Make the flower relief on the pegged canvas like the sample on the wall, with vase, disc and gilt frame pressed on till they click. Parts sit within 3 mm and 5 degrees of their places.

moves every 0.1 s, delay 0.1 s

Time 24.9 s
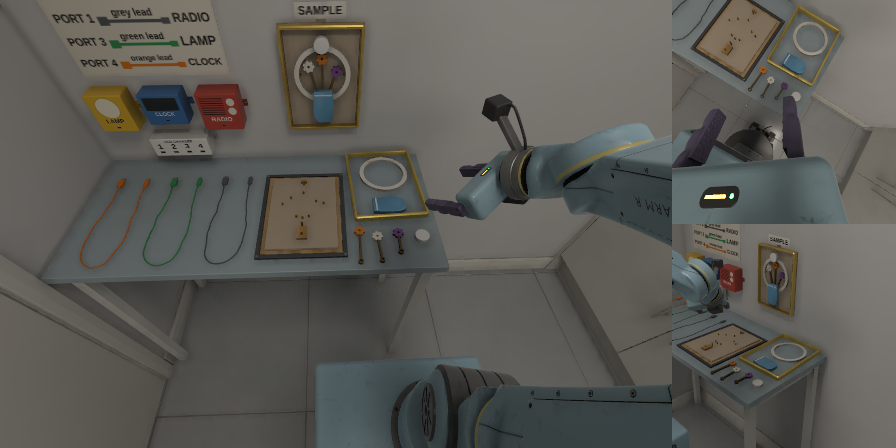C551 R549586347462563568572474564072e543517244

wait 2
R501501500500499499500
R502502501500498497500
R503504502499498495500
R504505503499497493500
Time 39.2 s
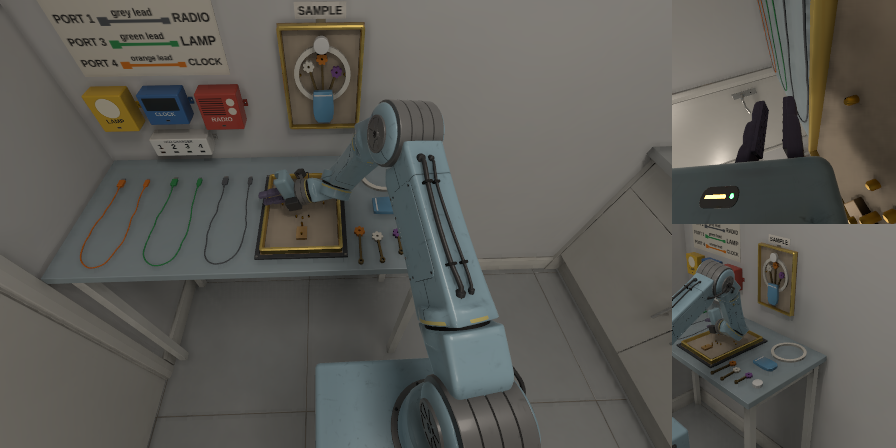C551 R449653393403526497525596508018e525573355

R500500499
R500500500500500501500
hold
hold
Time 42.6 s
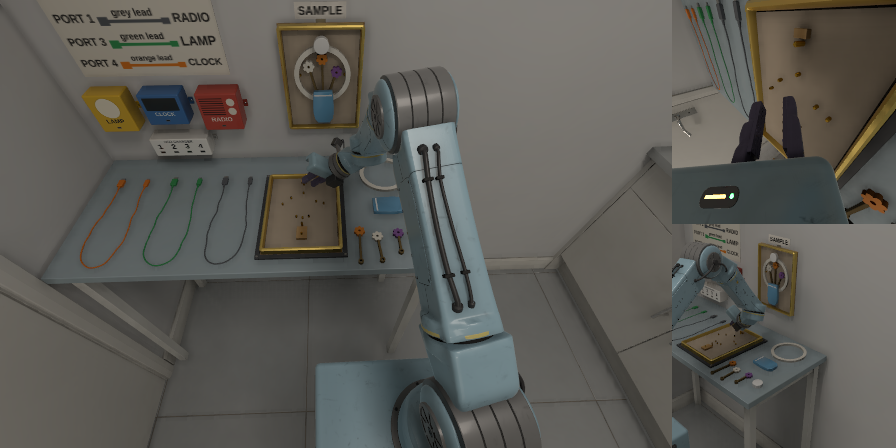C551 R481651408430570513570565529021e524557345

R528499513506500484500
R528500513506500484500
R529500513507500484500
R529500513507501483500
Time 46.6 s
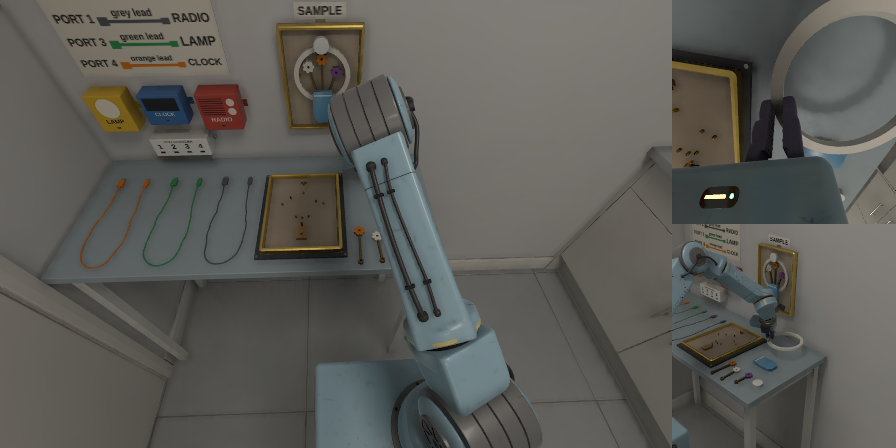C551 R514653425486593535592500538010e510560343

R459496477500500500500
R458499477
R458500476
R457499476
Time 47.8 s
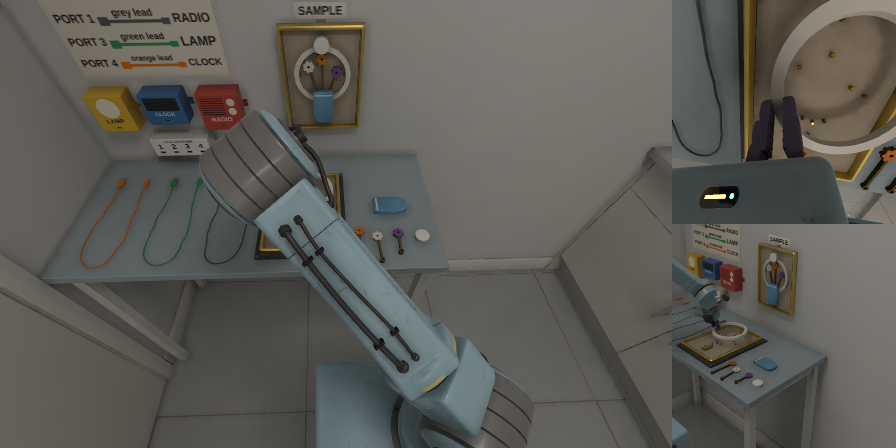C551 R462654396486592536593500538010e479556314

R497510498
R500506500
hold
hold
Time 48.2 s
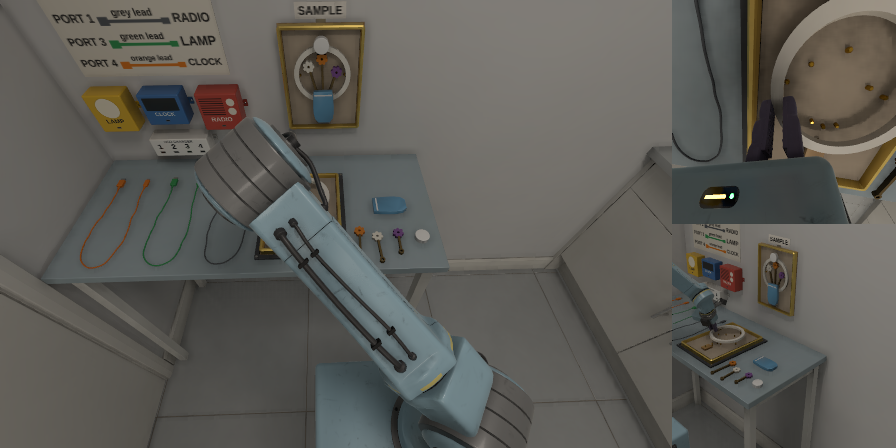C551 R460657395486592536593500538010e477558314

hold
R499502499499499500500
R499504498
R499505499
R500505499
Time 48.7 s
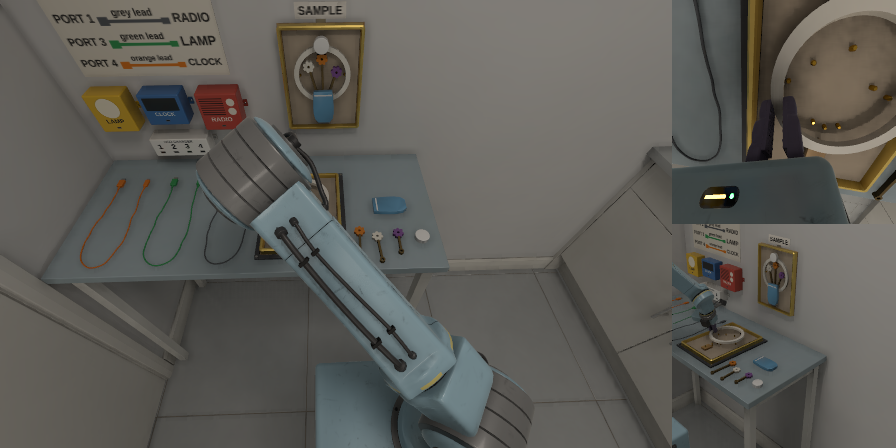C551 R460658394485593535592500539010e477558315

R500506500
R500506500
R500506500
R500506500
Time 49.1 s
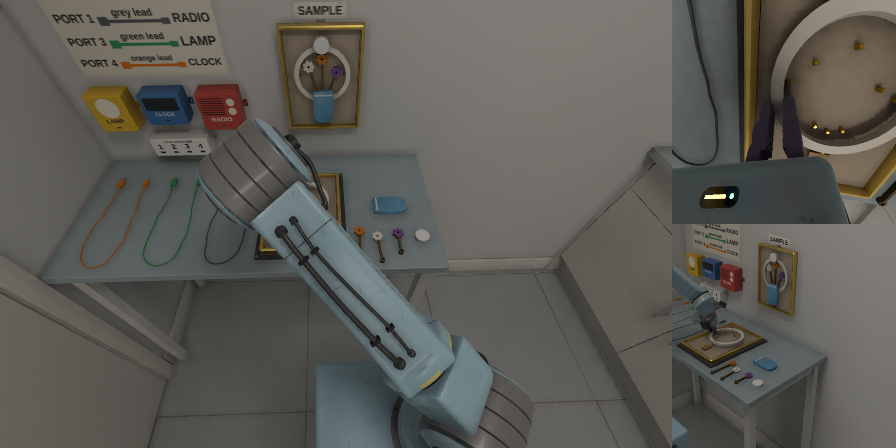C551 R460661394485593535592500539010e477559316

R500506500
R500505500
R501503500
hold
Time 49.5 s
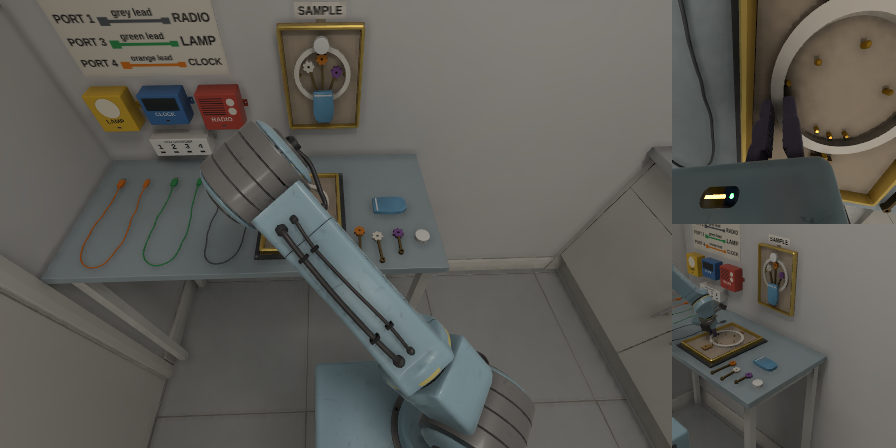C551 R460663394485593535592500539010e476561317

hold
R500500500500500500510
hold
hold
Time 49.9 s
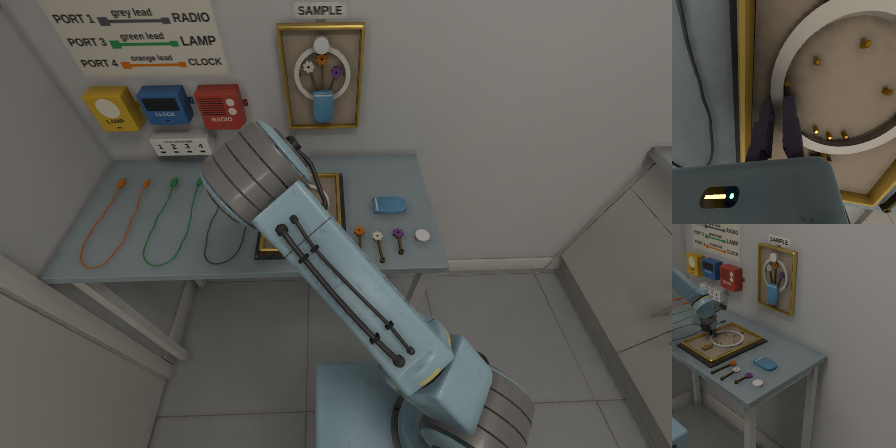C551 R460663394485593535592500539014e476561317

hold
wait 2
R501499501
R502492499
R502483497
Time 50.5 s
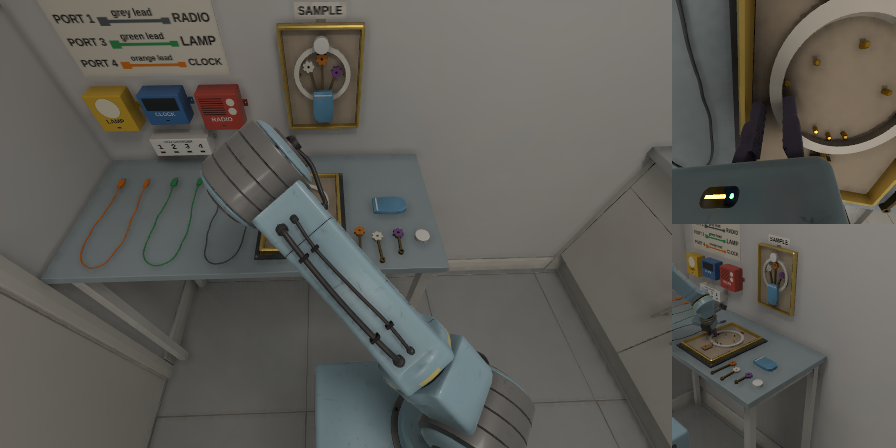C551 R460663394485593535592500539021e477561317

R510477492499501500500
R523477488499503500494
R537482485499505499500
R545491484498506499500
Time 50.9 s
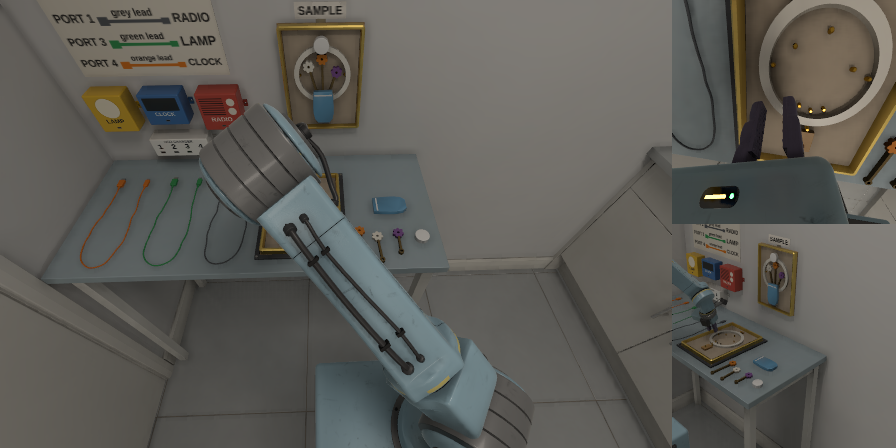C551 R467653390486593534593500536021e480553313

R549497484498507500500
R551499484498508500500
R551500484498508499500
R551501485498507499500
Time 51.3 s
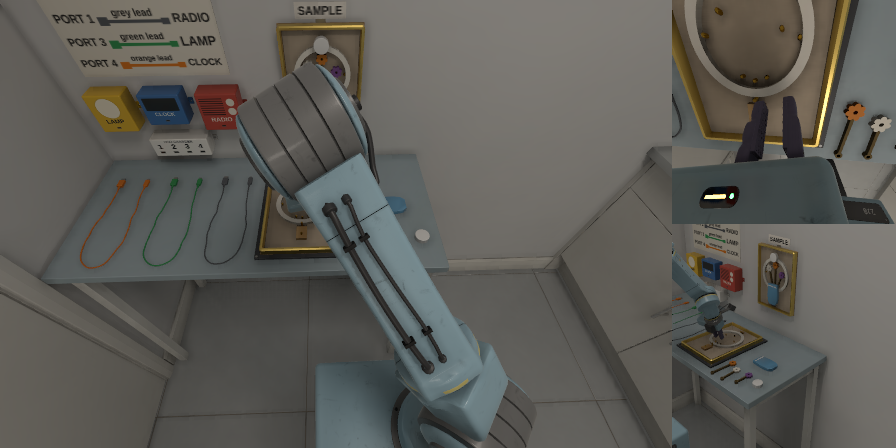C551 R489652383490594533597501526015e491544312

R551501484498507500500
R550500484499508500500
R550500484499508499500
R550500484498507499500
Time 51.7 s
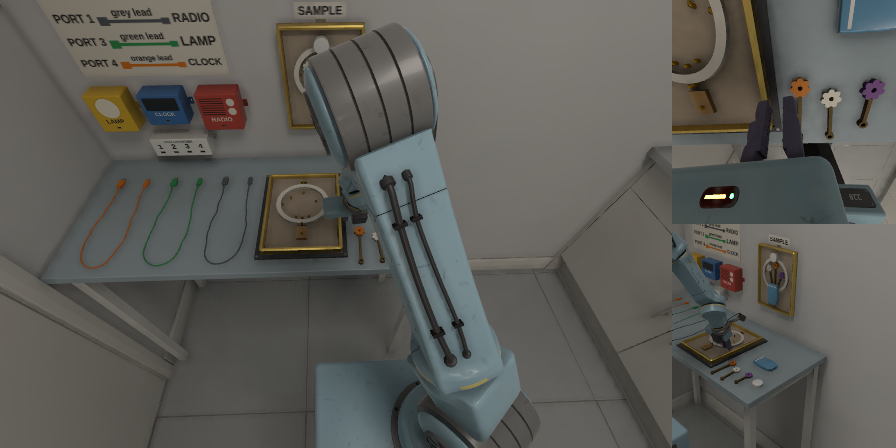C551 R511652377495594533599501514015e506537315

R551502484499507500500
R550505484499507500500e538493507
R542509486499505499500e522500508
R527513490499502499500e504507512
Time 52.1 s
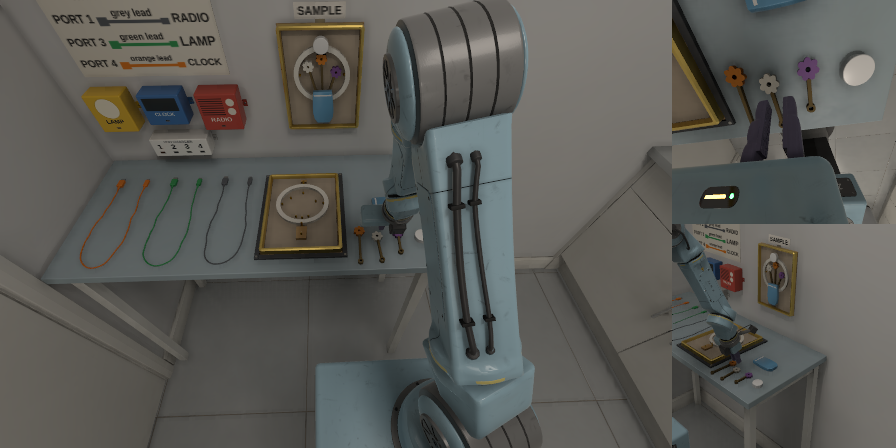C551 R533653370499595531600500504015e522532317

R519514494
R512512496
R507507498
R503503499
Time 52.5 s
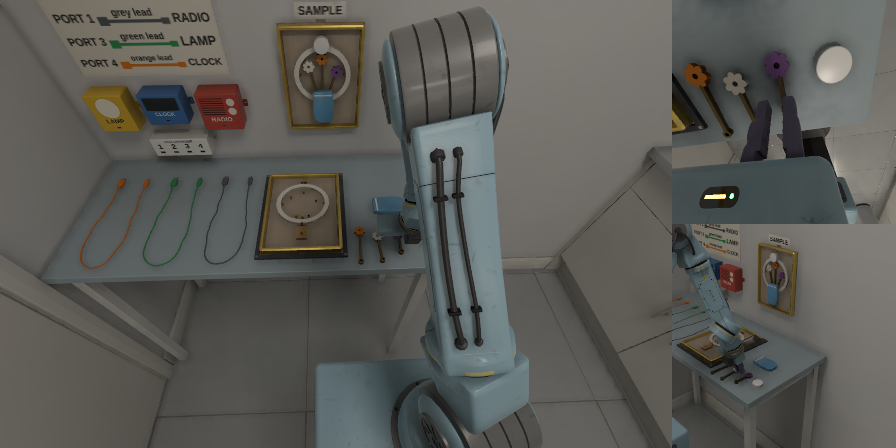C551 R540658367499595531600500503015e522536322

hold
hold
hold
R500505503501501500500
R499511506
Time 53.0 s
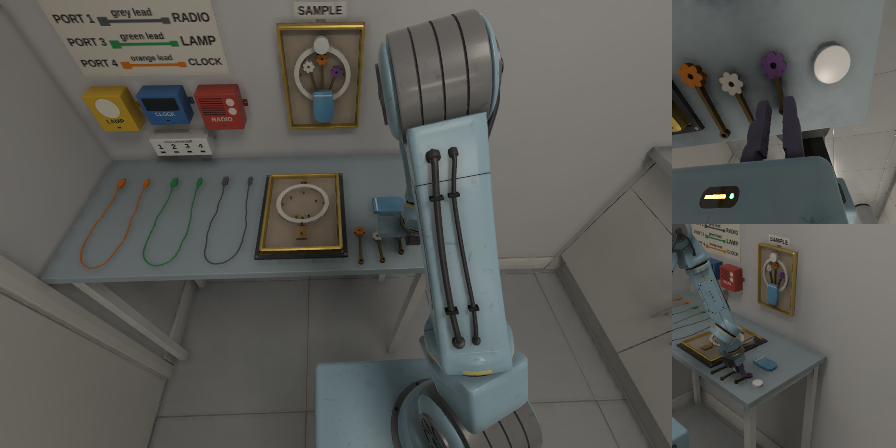C551 R541659367499595531600500503015e522536323

R499517507
R500518506
R500512504501500500500
R500505501
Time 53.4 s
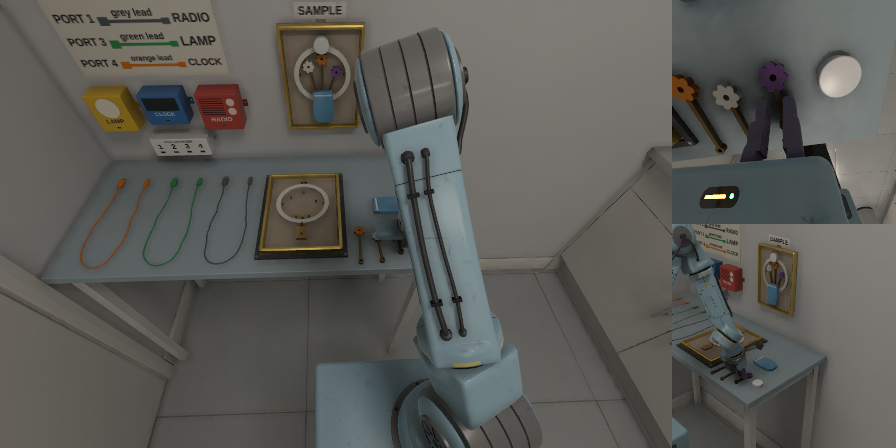C551 R541665370500595531600500502015e517543329

hold
hold
hold
R500500500500500500485
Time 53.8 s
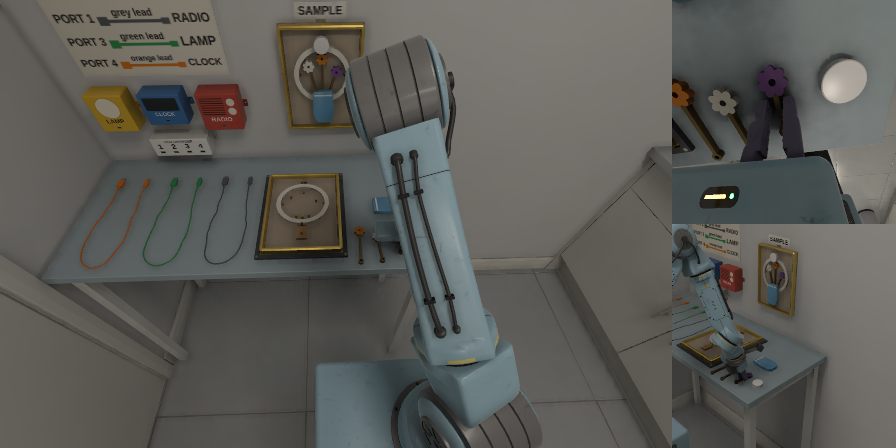C551 R541667370500595532600500502015e515544331

hold
hold
hold
hold
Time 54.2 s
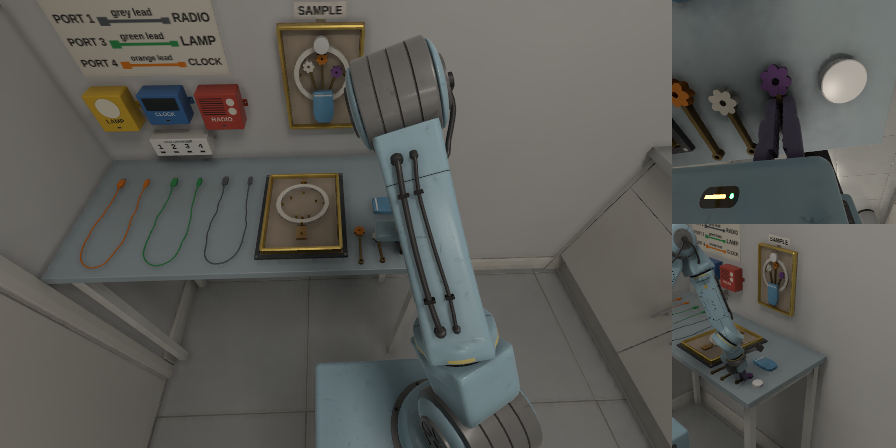C551 R541667370500595532600500502005e515544331

hold
hold
hold
R500492500
R499484501
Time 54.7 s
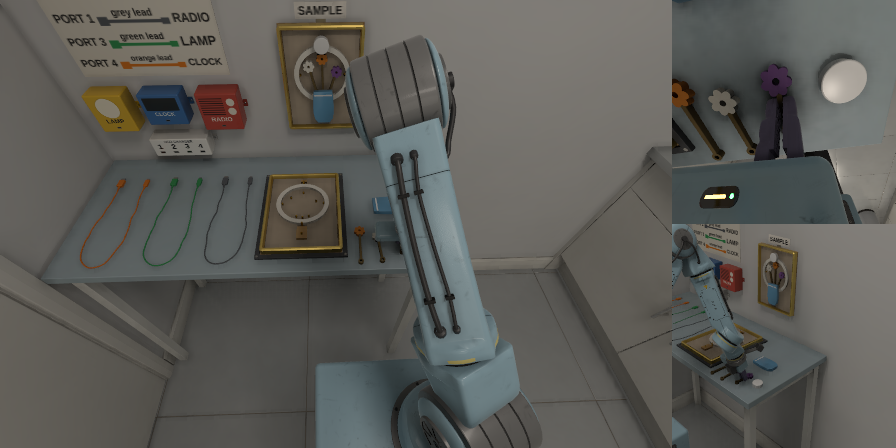C551 R541667370500595532600500502004e515544331

R497480501
R494480502499501501500
R492479503499502501500
R487483507500503500500e511488486
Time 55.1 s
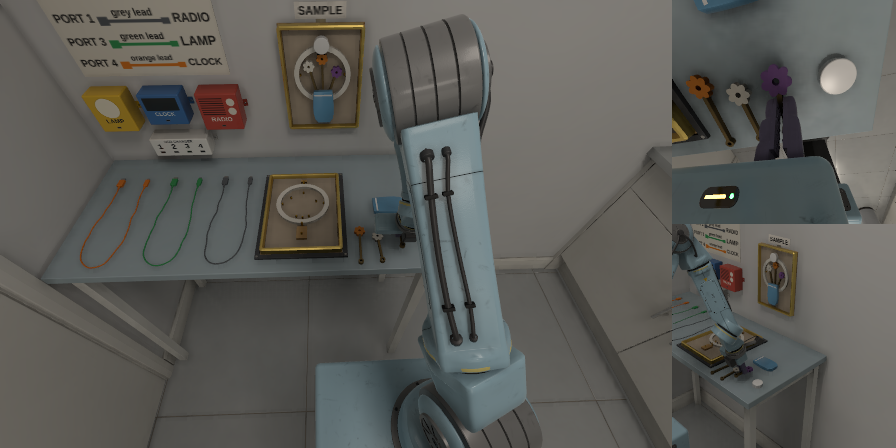C551 R539659370499595532600500502004e522537324

R479490511500503500500e486498491
R474494512500503500500e468504494
R474495512500504499500e460508493
R467496515500505499500e452513492
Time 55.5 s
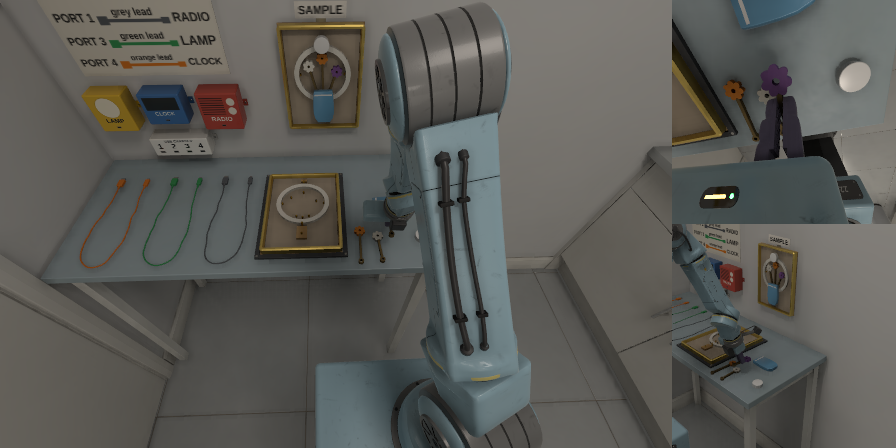C551 R531653374500595531600500497004e519534319

R461499517500507500500e447518492
R456500519500507500500
R454500521501507500500
R453499522501508500500
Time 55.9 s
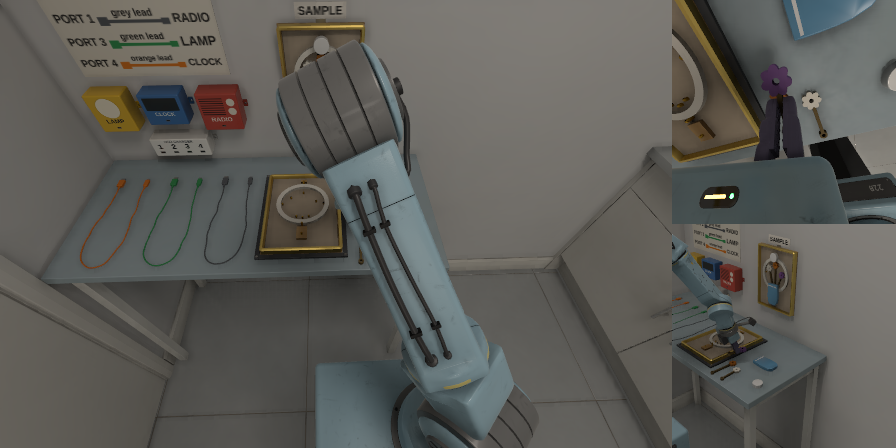C551 R515653382504595531599500488004e497542316

R453499522501508500500
R452501522500508500500
R453503521500508500500
R462509517501506500500
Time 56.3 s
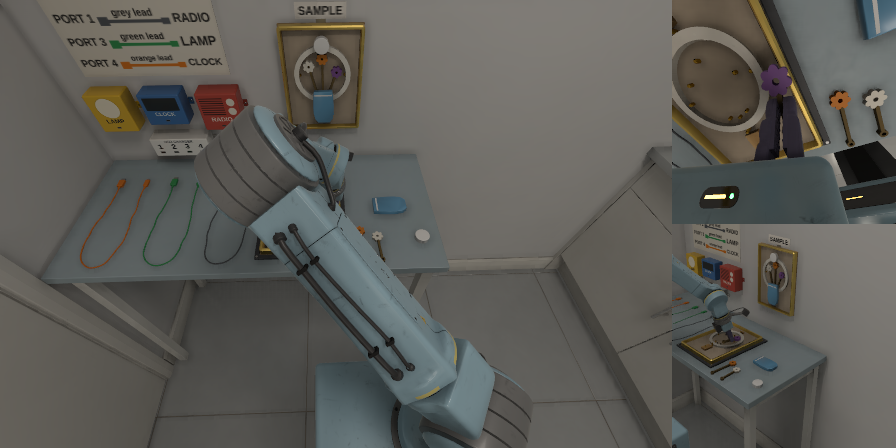C551 R494653391508595530597499477004e477555312

R475515511501504500500
R487516506
R495513502
R500507500
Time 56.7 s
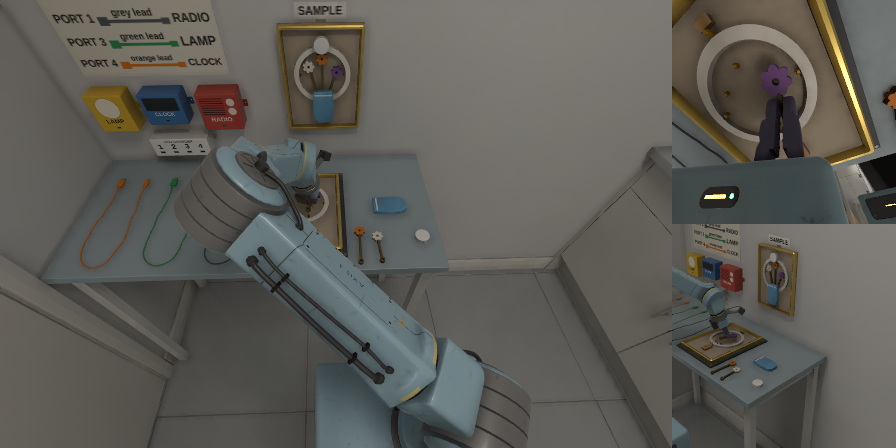C551 R482658396510595530595499470004e469566312

R501502500
hold
hold
hold
R500502500
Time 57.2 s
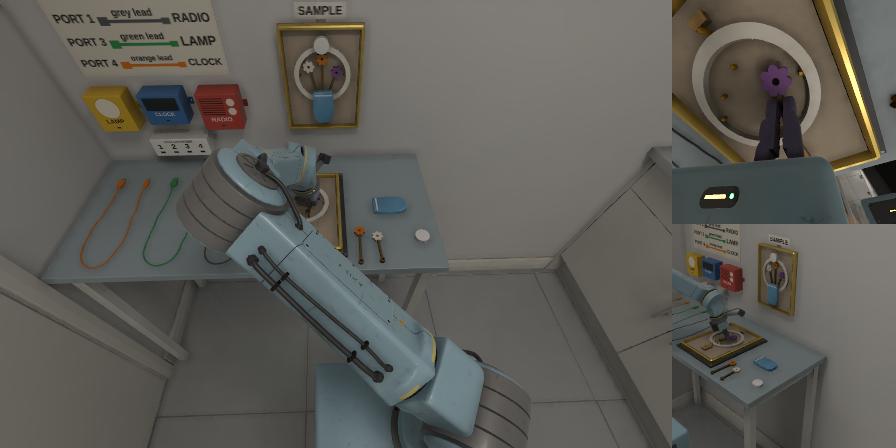C551 R482660396510595530595500470004e469567313

R501504499500501500500
R501505499
R501506500
R500506500
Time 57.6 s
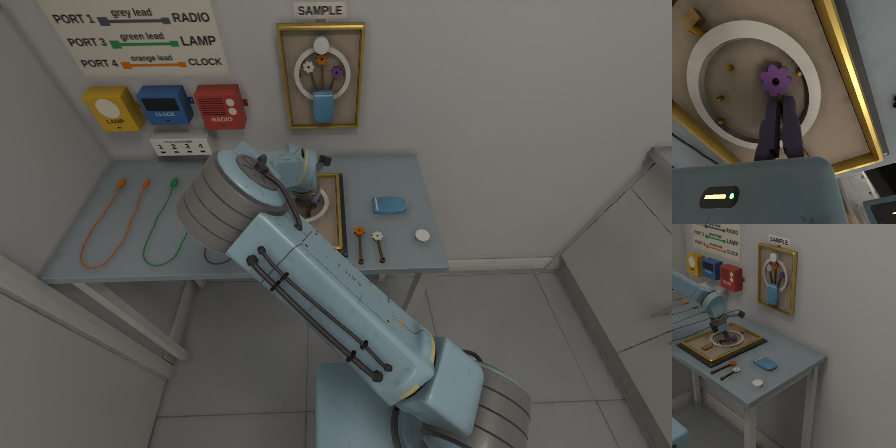C551 R482661396510595530595500469004e469567313

R500505500
R500505500
R501504500
hold
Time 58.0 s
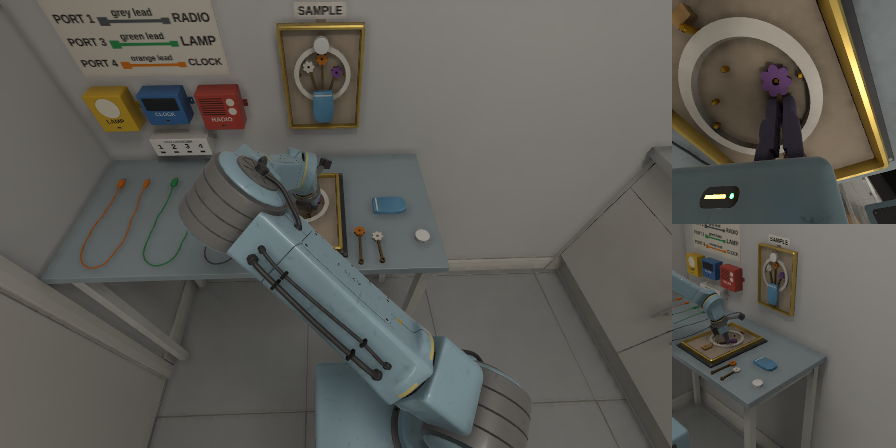C551 R482664396510595530595500469004e468569314

hold
R500501501500500500510
R500501501500500500509
R500500500
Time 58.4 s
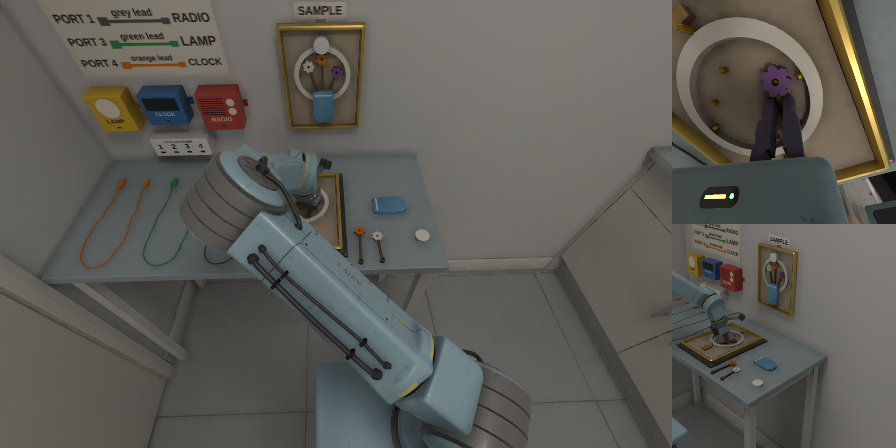C551 R482664396510595530595500469012e468569314

hold
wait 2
R501499500
R501492498
R500484496
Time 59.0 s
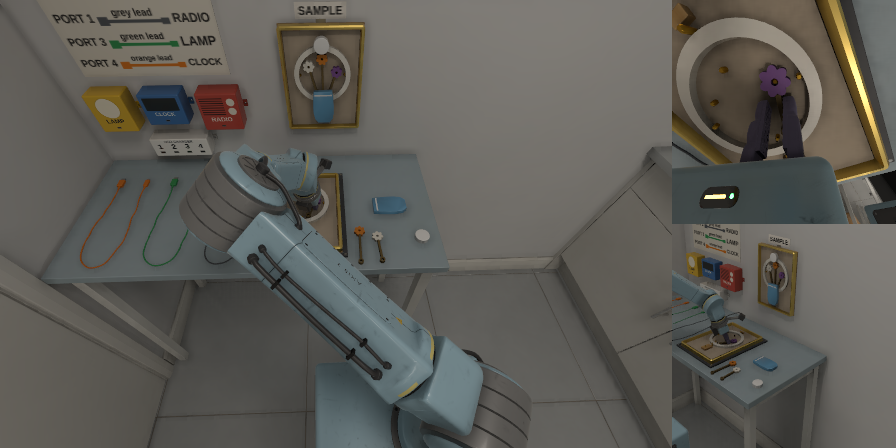C551 R483664396510595530595500469015e469569314

R504478490500498500500
R511476483500496500500
R522480476500493501500
R531490471500490500500
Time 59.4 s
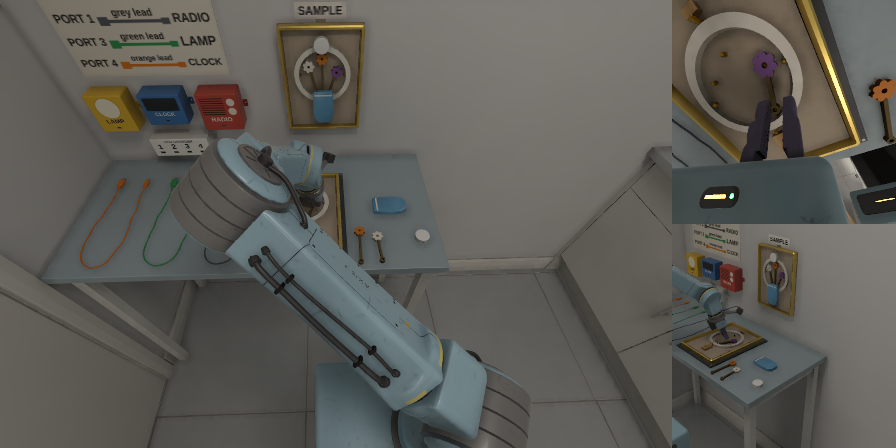C551 R486654390508595531597500474015e471561309

R536497469500489500500
R537500469499488500500
R534502472499489500500
R528504477500492500500
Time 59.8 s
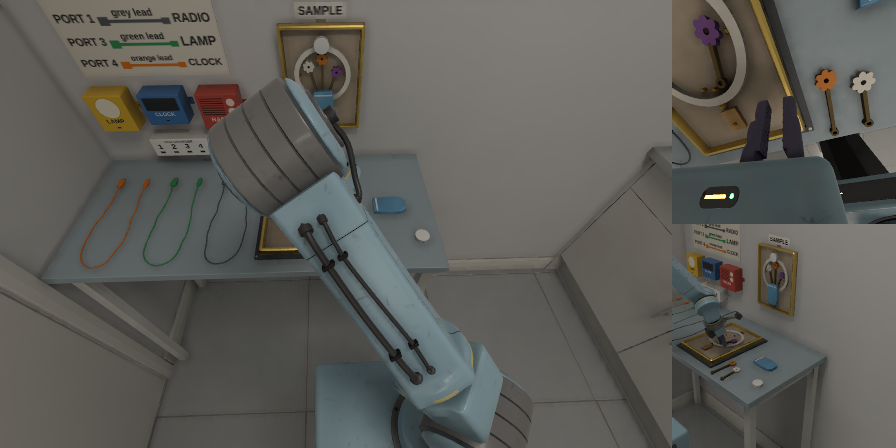C551 R501653377503595532600500491015e486545308

R524505479500493500500
R519505484500495500500
R512505490500497500500
R506506494e516498508
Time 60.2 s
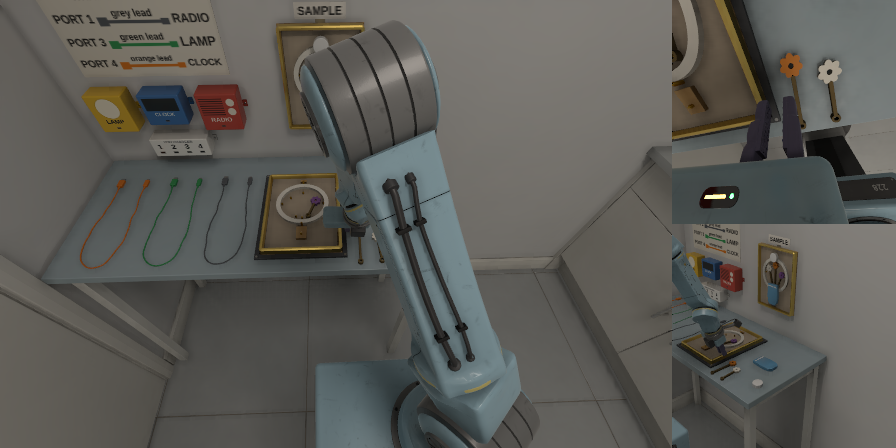C551 R510654369500595533600501500015e505535313

R506506495e506501505
R505507494499499500500
R507507494
R505506495
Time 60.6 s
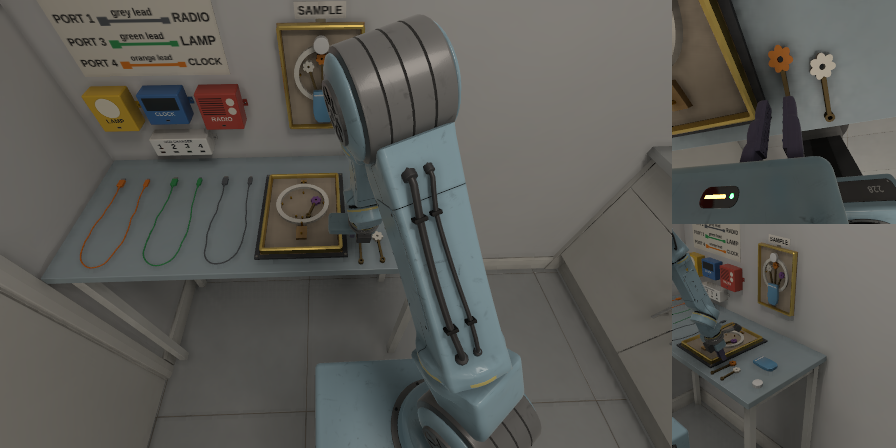C551 R513657367499595532600501501015e510535315

R504506496
R504504498501500500500
R501502499
hold
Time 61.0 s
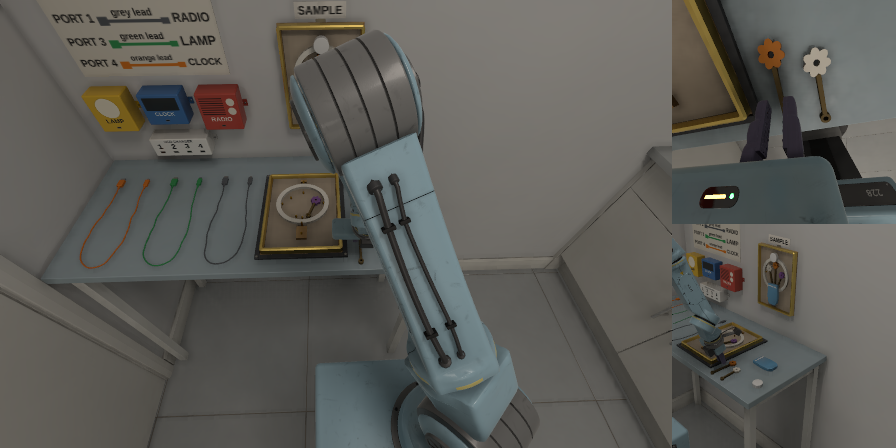C551 R515659365499595532600500501015e503538315

hold
R500505503
R499511506499500499500
R499516507
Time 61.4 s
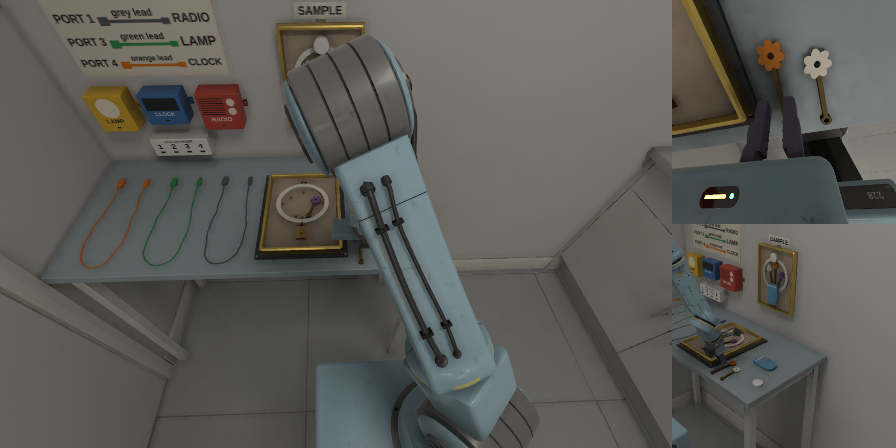C551 R515661366499595532600500501015e501539315

R500516506
R500511503
R500505501
hold
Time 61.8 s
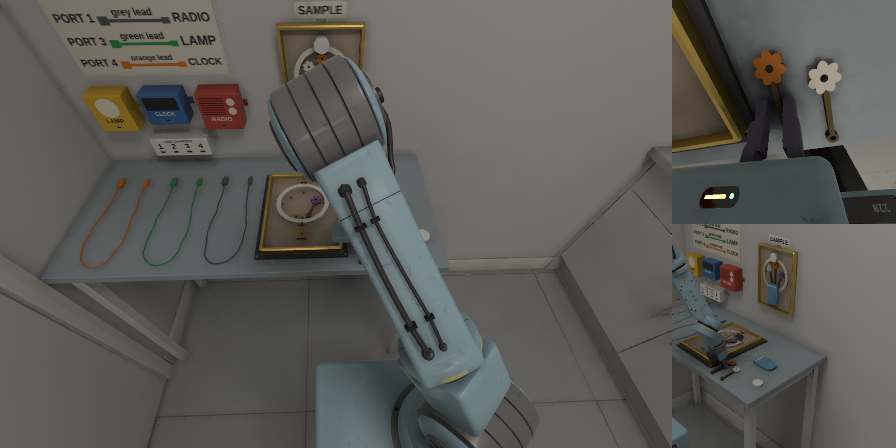C551 R515666368500595531600500501015e497545320

hold
hold
R500500500500500500485
hold
hold
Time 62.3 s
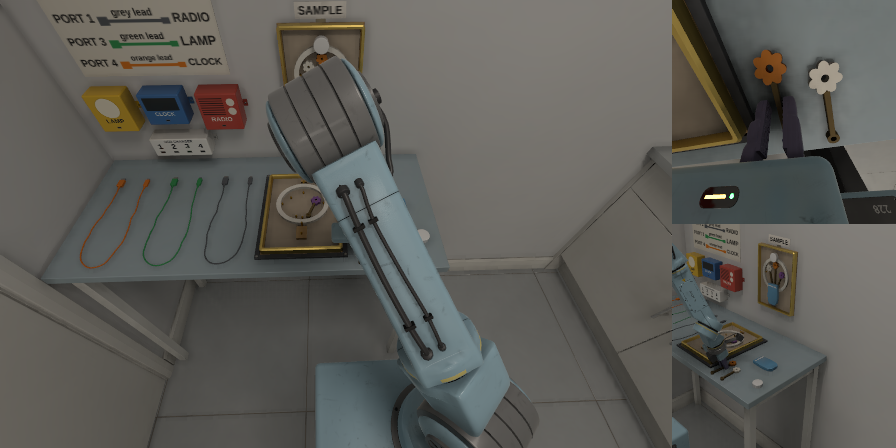C551 R515666368500595531600500501012e496545320

hold
hold
hold
hold
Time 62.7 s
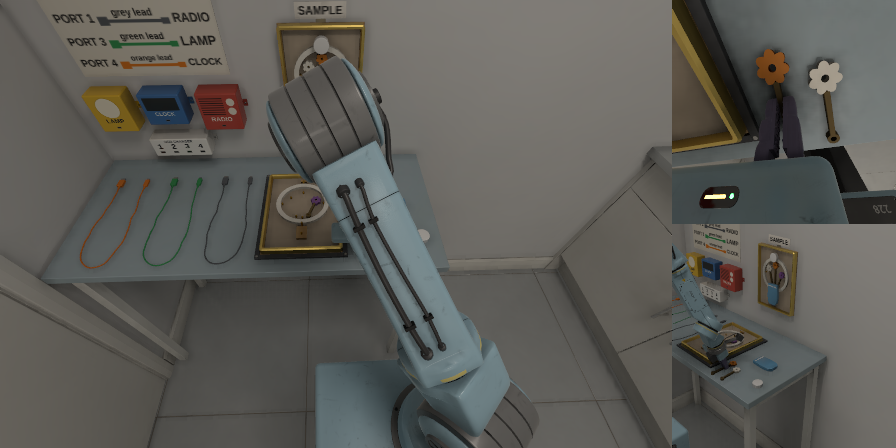C551 R515666368500595531600500501005e496545320

hold
R500493500
R500485500
R499484500
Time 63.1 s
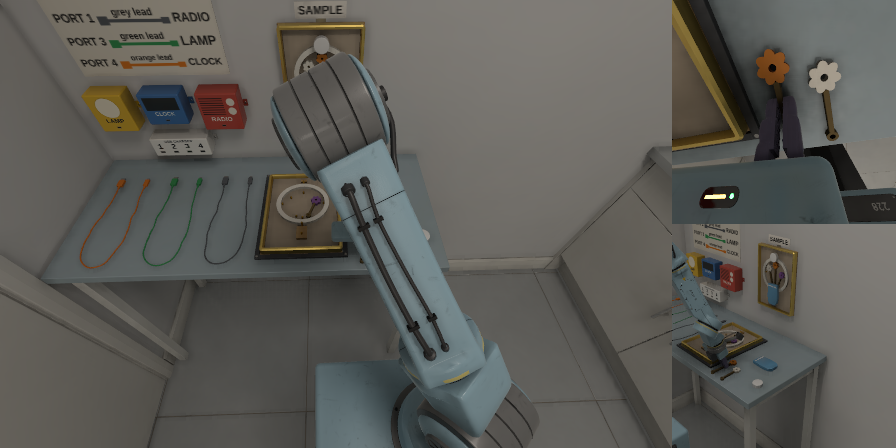C551 R515664368500595531600500501004e497544319

R497488501
R497489502
R497487504e525487498
R496486505e506492492
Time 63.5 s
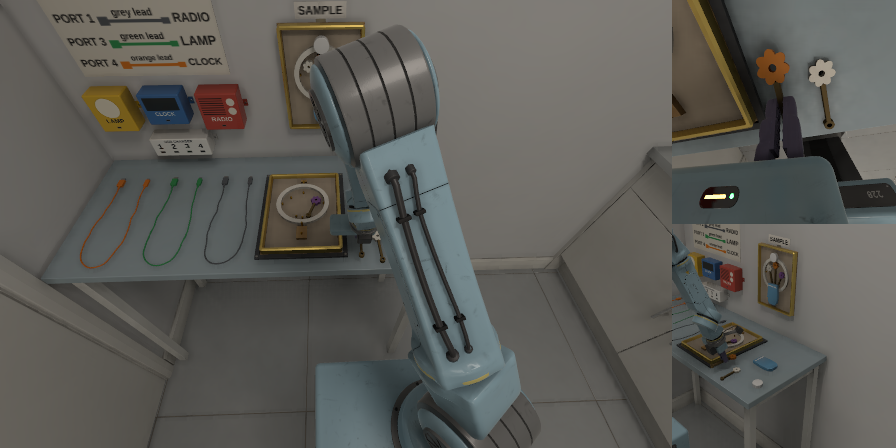C551 R514658369500595532600500501004e507538317

R490488509e480501486
R481490515e462510486
R475492521e459515489
R469495526e461520493
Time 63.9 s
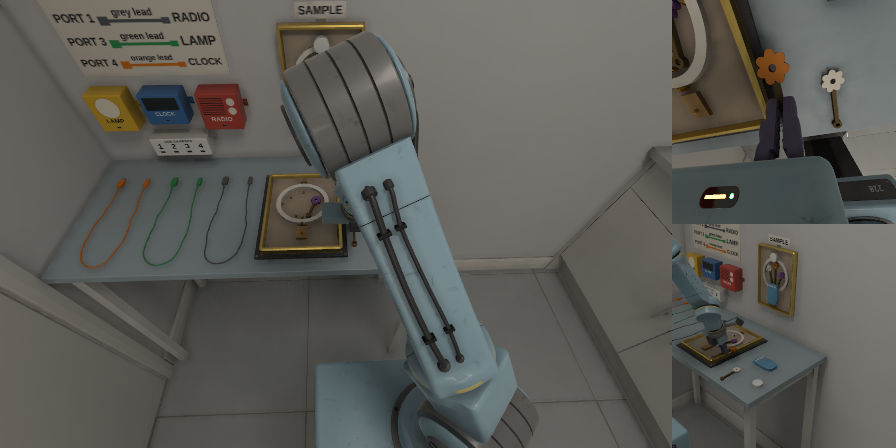C551 R508654374500595531600500501004e501538313

R464498530501499500500e463524498
R460499533e466526502
R461500533e472527505
R461501533500499500500e475529507
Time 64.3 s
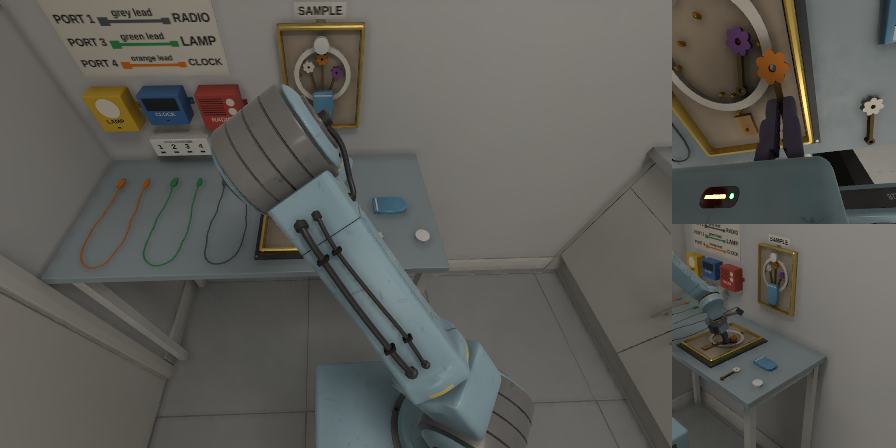C551 R492653387500595532600499502004e485548311

R461503533
R468508526
R478515518501499501500
R489515510
